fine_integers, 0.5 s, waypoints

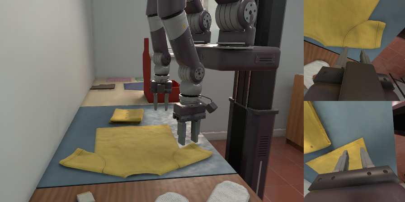R 255 -69 98, 0 -1 -100, -97 24 0, 37. L 225 263 82, 0 -1 -100, -95 -30 1, 40. Base. Camera 451 970 403, -14 -96 -25, -99 14 1
25499,-6924,9783,19275,-24731,47,3683,22453,26260,8236,25225,-18574,17,3961,0,0,0

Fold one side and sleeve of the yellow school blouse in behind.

21906,-6807,6135,22057,-22247,-38,3684,19208,26096,6178,22009,-22272,84,3961,-18,-16,-1
